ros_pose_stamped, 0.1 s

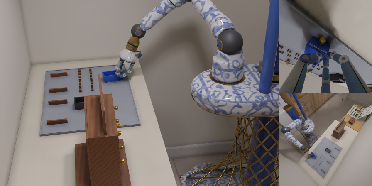R 532 -306 844, 42 6 -91, -15 99 0, 0, tips 0 -10 147, 5 5 146, -6 5 145. Base. Camera 634 1663 1871, -9 -86 -50, -99 12 -3
pose: {position: {x: 0.5322, y: -0.3060, z: 0.8438}, orientation: {x: -0.075, y: 0.973, z: 0.015, w: 0.216}}
gripper: {position: 0.0003}
thumb: {thumb_x: 0.0000, thumb_y: -0.0098, thumb_z: 0.1465}
index: {index_x: 0.0051, index_y: 0.0047, index_z: 0.1458}
middle: {middle_x: -0.0060, middle_y: 0.0048, middle_z: 0.1455}
base: {forward: 0.0000, left: 0.0000, turn_left: 0.000}

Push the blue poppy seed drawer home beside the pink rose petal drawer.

pose: {position: {x: 0.5320, y: -0.3041, z: 0.8500}, orientation: {x: -0.075, y: 0.973, z: 0.015, w: 0.216}}
gripper: {position: 0.0209}
thumb: {thumb_x: 0.0000, thumb_y: 0.0127, thumb_z: 0.1320}
index: {index_x: -0.0188, index_y: -0.0110, index_z: 0.1248}
middle: {middle_x: 0.0181, middle_y: -0.0107, middle_z: 0.1254}
base: {forward: -0.0001, left: 0.0001, turn_left: 0.000}
